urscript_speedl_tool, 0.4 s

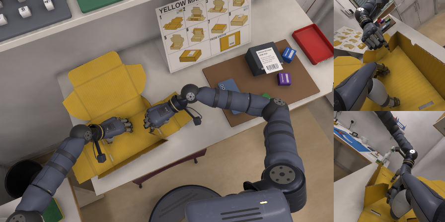R -58 1035 309, -36 91 -22, -80 -42 -42, 0, tips 21 44 80, 17 47 124, 6 43 74, -10 40 67, -22 39 60. L -191 1067 291, 0 100 3, -84 2 -53, 77, tips 15 -3 125, 21 -95 125, 6 -96 127, -12 -97 122, -28 -96 107. Base. Camera 1945, 0 94 35, 100 0 0

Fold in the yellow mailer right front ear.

speedl(in_tool([0.000, 0.000, 0.000, 0.00, 0.00, 0.00]), a=5) # right
rq_move(255) # right
set_thumb([0.000, 0.000, 0.000]) # right
set_index([0.000, 0.000, 0.000]) # right
set_middle([0.000, 0.000, 0.000]) # right
set_ring([0.000, 0.000, 0.000]) # right
set_little([0.000, 0.000, 0.000]) # right
speedl(in_tool([-0.002, 0.000, -0.006, 0.01, -0.01, -0.01]), a=5) # left
rq_move(46) # left
set_thumb([0.003, 0.015, -0.001]) # left
set_index([0.000, 0.000, 0.000]) # left
set_middle([-0.008, 0.000, -0.004]) # left
set_ring([0.000, 0.000, 0.000]) # left
set_little([0.000, 0.000, 0.000]) # left
set_base([0.000, 0.000, 0.000])
